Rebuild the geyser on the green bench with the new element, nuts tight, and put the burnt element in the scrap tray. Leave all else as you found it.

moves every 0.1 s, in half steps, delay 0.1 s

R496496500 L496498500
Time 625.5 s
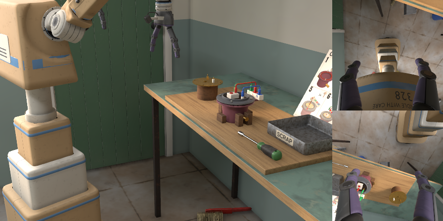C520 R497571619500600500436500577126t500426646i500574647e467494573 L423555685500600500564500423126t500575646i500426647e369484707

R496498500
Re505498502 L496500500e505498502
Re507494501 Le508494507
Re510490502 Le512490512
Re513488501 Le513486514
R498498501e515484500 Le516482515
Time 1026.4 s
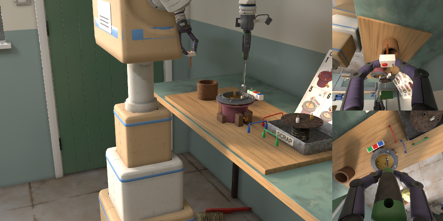C520 R572575613500600499497499400019t500482646i500518646e564474567 L526590707529588461580500560031t500524646i500477646e456518754

R518498485499420498500e506510495
R511496491499444498500
R504496494500472500500
R500496496500490500500
hold
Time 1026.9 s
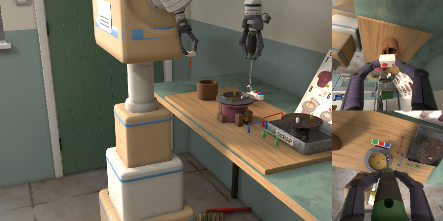C520 R576575611500600499555499416019t500482646i500518646e565476565 L526590707529588461580500560031t500524646i500477646e456518754

hold
R501502488509500500500e514514472
R505508478516496501500e526526440
R508512470521496502500
R508510470521496502500
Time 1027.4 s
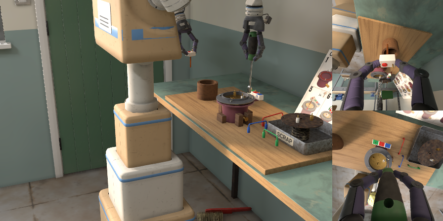C520 R577576610500600504556504417019t500482646i500518646e567478558 L526590707529588461580500560031t500524646i500477646e456518754

R507510473521496502500e514530430
R507510477519494502500e515538432
R506510484512496501500e511532457
R503508492
R498506496
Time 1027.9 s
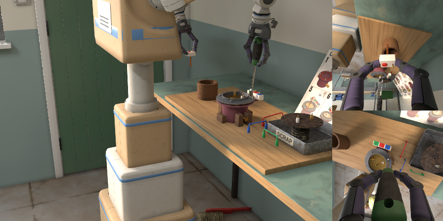C520 R579579604498598520559517421019t500482646i500518646e571485542 L526590707529588461580500560031t500524646i500477646e456518754

R497504499
R497504497
R498504496500498500500
R500502500501494497500
R502500504501490497500
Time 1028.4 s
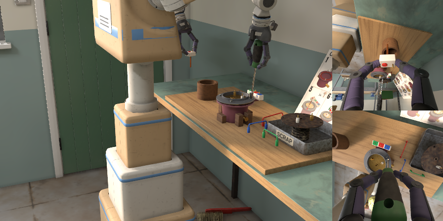C520 R579581604498598520560517422019t500482645i500518646e571486542 L526590707529588461580500560031t500524646i500477646e456518754

R502500505501488497500
R502500505499488498500
R499498507497498499500
R498498510496508500500
R497498512491514500500
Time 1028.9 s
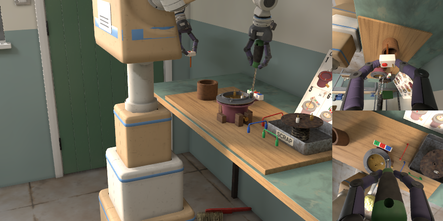C520 R580581606498598519566516426019t500482645i500518646e572486544 L526590707529588461580500560031t500524646i500477646e456518754

R496498515489514500500
R498496514491514500500
R497496512491514500500
R497496512491514500500
R497498512488514499500
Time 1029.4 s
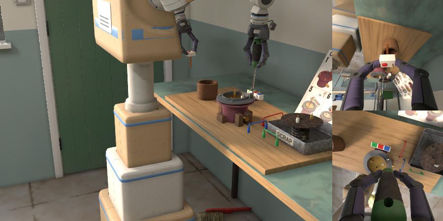C520 R580581609499599510556509418019t500482645i500518646e571485554 L526590707529588461580500560031t500524646i500477646e456518754

R496498511490514498500
R495500509493512499500
R495500502493508499500
R495502498496504500500
hold
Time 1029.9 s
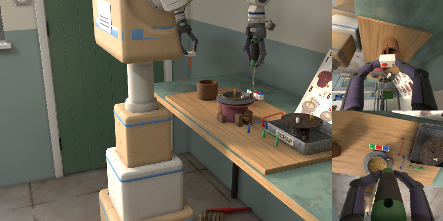C520 R579582612500600501547501412019t500482645i500518646e570485563 L526590707529588461580500560031t500524646i500477646e456518754

R496500495500502500500
hold
hold
hold
hold
R499498498500546500500
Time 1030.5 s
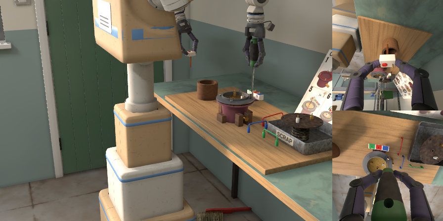C520 R579582612501600501546500411019t500482645i500518646e570485563 L526590707529588461580500560031t500524646i500477646e456518754

R499498498500594500500t500522490i500468484
R498496496501620502500t500520492i500471487
R500496496501620502500t500518493i500474489e506516499
R500498496500620500500t500517493i500475489
R498498496500622500500t500516493i500476490
